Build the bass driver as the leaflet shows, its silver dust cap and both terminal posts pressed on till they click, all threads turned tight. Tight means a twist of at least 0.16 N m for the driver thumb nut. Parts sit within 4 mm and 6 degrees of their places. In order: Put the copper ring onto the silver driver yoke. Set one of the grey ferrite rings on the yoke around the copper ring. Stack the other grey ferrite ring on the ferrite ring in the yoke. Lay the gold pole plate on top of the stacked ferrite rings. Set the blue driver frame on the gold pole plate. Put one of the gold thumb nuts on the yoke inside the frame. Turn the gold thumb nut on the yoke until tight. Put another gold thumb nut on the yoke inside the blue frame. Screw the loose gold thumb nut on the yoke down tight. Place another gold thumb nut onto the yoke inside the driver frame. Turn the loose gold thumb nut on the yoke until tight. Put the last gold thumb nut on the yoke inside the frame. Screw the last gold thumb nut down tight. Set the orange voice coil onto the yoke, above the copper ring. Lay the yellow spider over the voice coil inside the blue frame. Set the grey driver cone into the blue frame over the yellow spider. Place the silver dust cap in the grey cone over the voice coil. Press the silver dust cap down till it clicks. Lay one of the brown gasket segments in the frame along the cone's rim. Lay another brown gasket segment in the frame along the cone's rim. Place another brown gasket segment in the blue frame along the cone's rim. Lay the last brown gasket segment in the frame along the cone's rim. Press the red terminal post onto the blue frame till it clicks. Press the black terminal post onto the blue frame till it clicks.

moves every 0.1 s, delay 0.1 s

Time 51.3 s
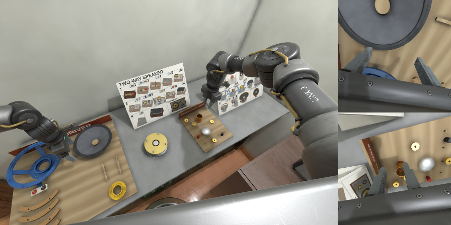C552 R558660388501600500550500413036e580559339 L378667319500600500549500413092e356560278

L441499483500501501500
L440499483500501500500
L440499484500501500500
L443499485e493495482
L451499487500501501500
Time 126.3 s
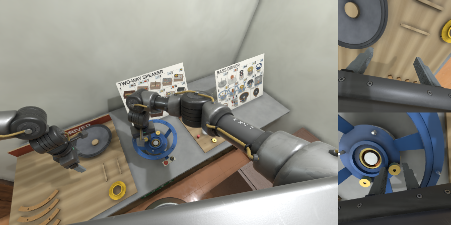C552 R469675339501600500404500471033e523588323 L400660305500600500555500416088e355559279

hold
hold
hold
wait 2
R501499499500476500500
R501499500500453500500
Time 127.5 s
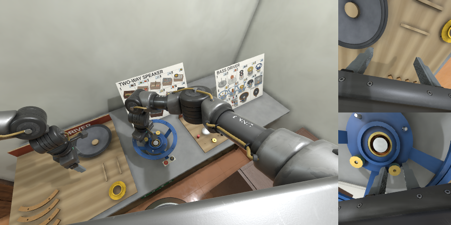C552 R469675339500600500458500409033e522584324 L400660305500600500555500416088e355559279

R500500500499438500500
R500499500500437500500
R500500500500437500500
R500499500500438500500e494482502
R500499500500438500500
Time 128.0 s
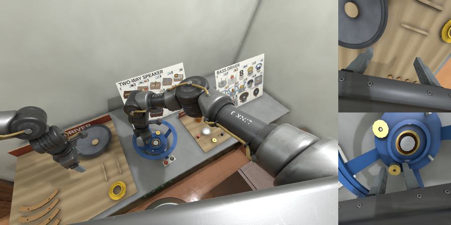C552 R469675339501600500558500418033e520577326 L400660305500600500555500416088e355559279

R501499500500438500500e496488501
R500500500499437500500e499496499
R500500500499437500500e500501500
R500500500500438500500e500501500
R500499500500438500500e501500500
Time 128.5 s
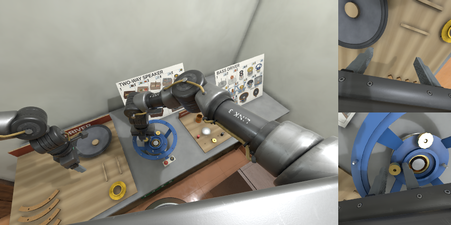C552 R469675339501600500600500509033e518572326 L400660305500600500555500416088e356559279

R500499500500438500500e500499500
R501500500500438500500e500499501
R501500500500438500500e500498501
R500500500500438500500e501499500
R500500500499437500500e500500499
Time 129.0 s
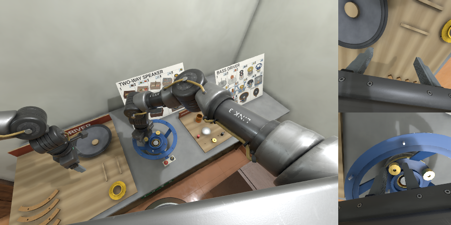C552 R469675339501600500544499590033e518572326 L400660305500600500555500416088e356559279

R500500500499438500500e501501499
R500500500500437500500e501501500
R500500500500438500500e500498500
R500500500500441500467
R500499500499458500500
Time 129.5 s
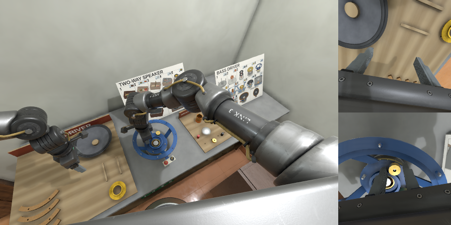C552 R469675339501600500445500583033e518572326 L400660305500600500555500416088e356559279

R500499499499477500500
R500499500500492500500
hold
hold
hold
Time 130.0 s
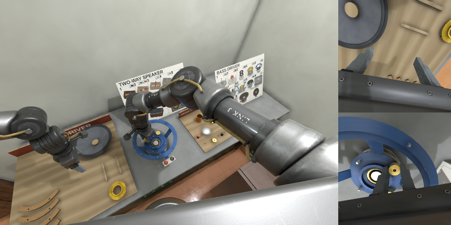C552 R469675339501600500416501555023e517569326 L400660305500600500555500416088e356559279

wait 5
R500498500500523500500
R500499500500546500500
R500499500500561500500
R500499500501562500500
R500499500501563500500
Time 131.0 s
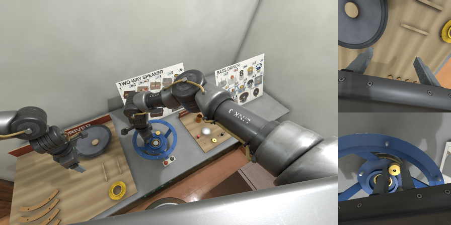C552 R469675339501600500451501587023e518573326 L400660305500600500555500416088e356559279

R500499500501563500500
R500499500501563501500
R500499500501562501500
R500499500500562500500
R500499500500562500500
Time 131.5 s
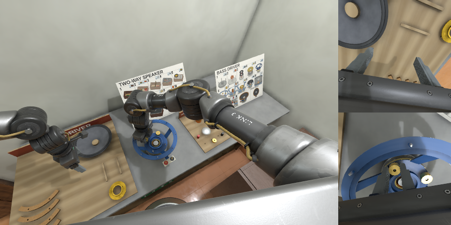C552 R469675339500600500551500586023e522581325 L400660305500600500555500416088e356559279

R500499500500563500500
R500499500501563500500
R500499500501563500500e503505499
R500499500501562500500e501501500
R500499500500562500500e501497501
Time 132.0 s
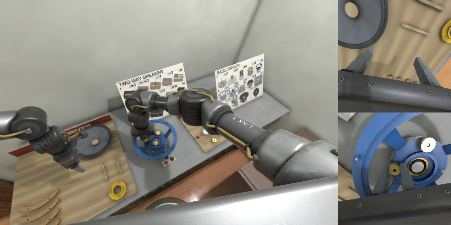C552 R469675339501600500600499500023e523586323 L400660305500600500555500416088e355559279

R500499500500563500500
R500499500500562500500e501500500
R500499500501562500500e501498501
R500499500501563500500e500496502
R500499500501563500500
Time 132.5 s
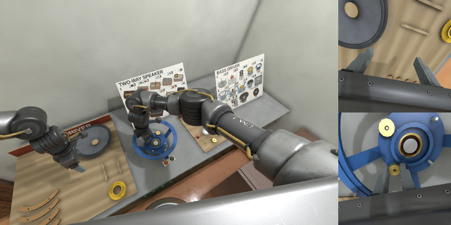C552 R469675339500600500552499414023e523586324 L400660305500600500555500416088e355559279

R500499500501563500500e501501500
R500499500501563500500e500499500
R500499500501562500500e500499500
R500499500500563500500e501500500
R500499500500563500500
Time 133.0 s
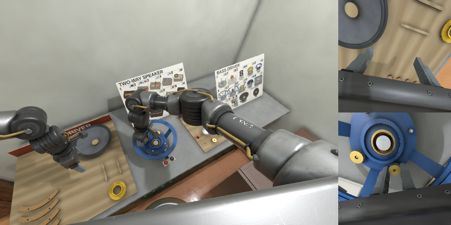C552 R469675339501600500452500412023e523586323 L400660305500600500555500416088e355559279

R500499500501559500510
R500499500501542500500
R500499500500523500500
hold
R500500499500502500500
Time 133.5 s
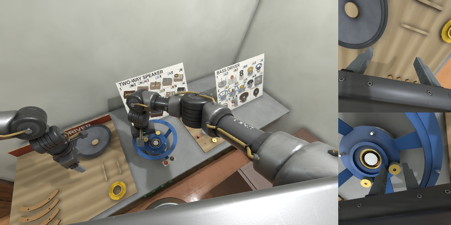C552 R469675339501600500404501474033e523589322 L400660305500600500555500416088e355559279

hold
hold
hold
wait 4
R501501500
hold
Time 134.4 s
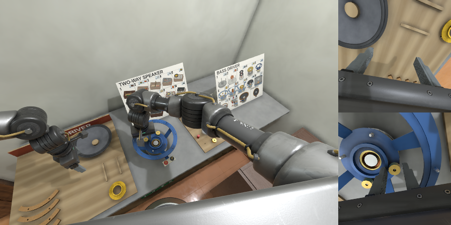C552 R469675339501600500403501475033e523589322 L400660305500600500555500416088e356559279

hold
hold
R500499500500477500500e499492503
R500499500500454500500
R500499500500440500500
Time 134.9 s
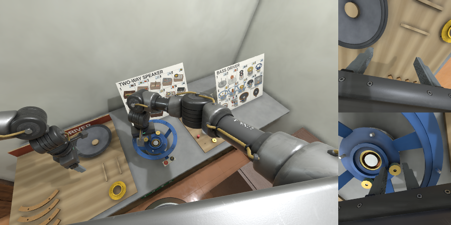C552 R469676339500600500405500468033e523588323 L400660305500600500555500416088e355559279

R500500500499439500500
R500500500499438500500
R500499500500438500500
R500500500500438500500e496485504
R500499500500437500500
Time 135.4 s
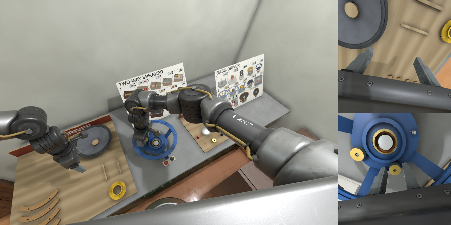C552 R469676339500600500477500403033e522583325 L400661305500600500555500416088e356559279

R500500500500438500500
R500499499500438500500
R500500500500438500500
R500499500499438500500e493482501
R501500500499438500500e494486501
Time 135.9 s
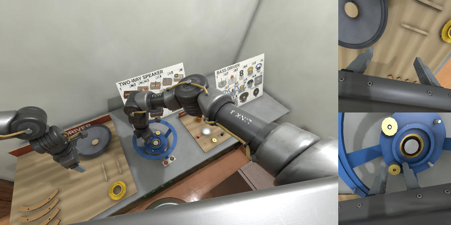C552 R469675339500600500573500431033e520575326 L400660305500600500555500416088e356559279

R501499500500438500500e498493501
R500500500500438500500e500500500
R500499500500437500500e501501500
R500500500500438500500e500500500
R500499500500437500500e501499500
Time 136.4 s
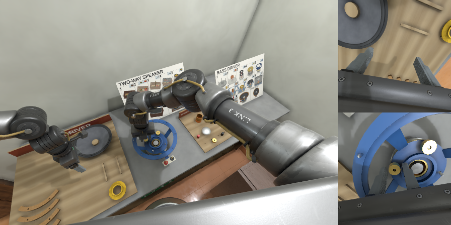C552 R469675339501600500596499527033e518572326 L400660305500600500555500416088e355558279

R500500500500438500500e500499500
R500500500499438500500e500500499
R500500500499438500500e501501499
R500500500500437500500e501500500
R501500500500437500500e501500501
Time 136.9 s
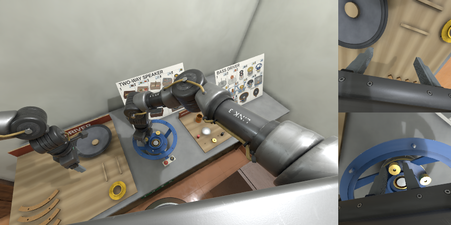C552 R469675339501600500526500597033e518572326 L400660305500600500555500416088e356559279

R501500500500438500500e500499501
R500499500499438500500e500498500
R500499500499441500467
R500500500500458500500
R500500499500478500500
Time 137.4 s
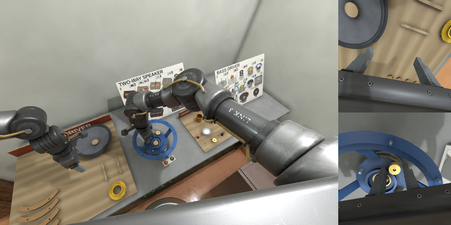C552 R469675339501600500430501572033e518571326 L400660305500600500555500416088e355559279

R500500499500492500500
hold
hold
hold
hold
R500500499500523500500
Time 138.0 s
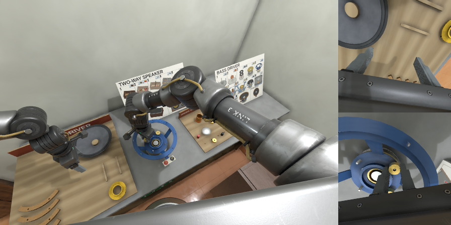C552 R469675339501600500417500556023e517569326 L400660305500600500555500416088e355559279

R500500499500546500500
R500500500500561500500
R500500500500563501500
R500500500500564501500
R500500500500563501500
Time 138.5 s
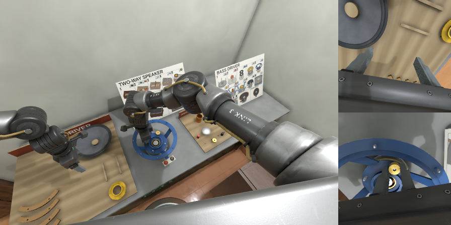C552 R469675339501600500471500596023e519574326 L400660305500600500555500416088e355559279

R500500500500562500500
R500500500501562500500
R500500500501562500500
R500500500500562500500
R500500500500562500500
